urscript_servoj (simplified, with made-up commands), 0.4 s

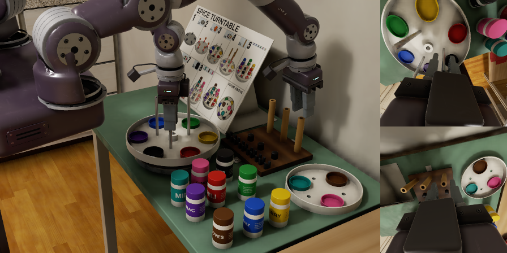R joints 11 70 -6 66 1 41 -4, 630 -294 144, 18 -2 -98, -14 -99 -1, 32. L joints -47 41 23 90 0 26 5, 342 -116 121, 0 0 -100, -67 -74 0, 28. Torso joints 790. Base. Camera -275 -1000 704, 53 69 -48, 79 -61 0
right: servoj([0.1860, 1.2139, -0.1090, 1.1494, 0.0206, 0.7072, -0.0630])
right: rq_move(169)
left: servoj([-0.8247, 0.7141, 0.3966, 1.5723, 0.0013, 0.4548, 0.0828])
left: rq_move(180)
set_torso([0.790])
set_base([0.000, 0.000, 0.0000])

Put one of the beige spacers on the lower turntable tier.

right: servoj([0.1858, 1.2123, -0.1087, 1.1514, 0.0204, 0.7063, -0.0627])
left: servoj([-0.8273, 0.6617, 0.3840, 1.6000, -0.0024, 0.4933, 0.0881])
set_base([0.000, 0.000, 0.0001])
